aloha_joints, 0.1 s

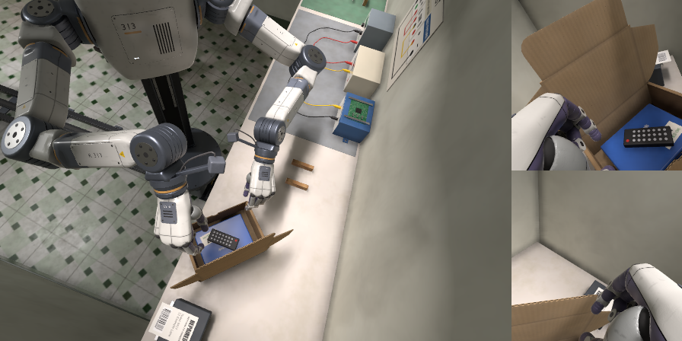R joints 84 15 -63 77 41 -92 88, 709 -44 1152, 19 30 -94, 85 -53 0, 13, tips 15 27 123, 16 66 125, 6 44 73, -10 40 65, -21 39 59. L joints 61 46 -68 103 50 -47 46, 619 113 982, 13 -31 -94, -93 29 -22, 19, tips 15 -23 124, 15 -70 125, 7 -44 74, -10 -40 66, -21 -39 59. Torso joints 732. Base. Camera 831 -33 1720, -36 26 -90, 39 91 10
[1.065, 0.807, -1.182, 1.799, 0.871, -0.814, 0.807, 0.20, 0.015, -0.023, 0.124, 0.015, -0.070, 0.125, 0.007, -0.044, 0.074, -0.010, -0.040, 0.066, -0.021, -0.039, 0.059, 1.463, 0.268, -1.094, 1.345, 0.708, -1.605, 1.535, 0.13, 0.015, 0.027, 0.123, 0.016, 0.066, 0.125, 0.006, 0.044, 0.073, -0.010, 0.040, 0.065, -0.021, 0.039, 0.059, 0.732, 0.000, 0.000, 0.000]

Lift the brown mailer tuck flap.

[1.022, 0.850, -1.120, 1.770, 0.917, -0.758, 0.893, 0.22, 0.015, -0.022, 0.124, 0.015, -0.072, 0.126, 0.006, -0.043, 0.074, -0.010, -0.040, 0.066, -0.021, -0.039, 0.060, 1.497, 0.256, -1.136, 1.334, 0.667, -1.538, 1.418, 0.22, 0.015, 0.022, 0.125, 0.015, 0.072, 0.126, 0.006, 0.044, 0.074, -0.010, 0.040, 0.066, -0.021, 0.039, 0.060, 0.732, 0.000, 0.000, 0.000]
